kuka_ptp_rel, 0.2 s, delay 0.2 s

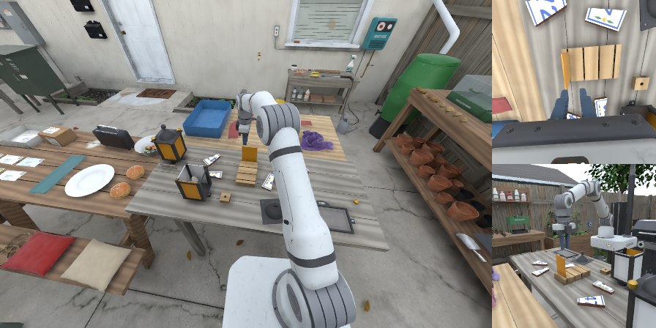R joints -18 50 62 0 68 -68, 713 209 200, -1 0 -100, -100 7 1, 20. Torso joints 577. Base. Camera 4 155 760, 69 5 -72, 7 -100 0

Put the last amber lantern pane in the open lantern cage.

PTP_REL {A1 0.25, A2 0.63, A3 -0.02, A4 0.01, A5 -0.59, A6 -0.25}
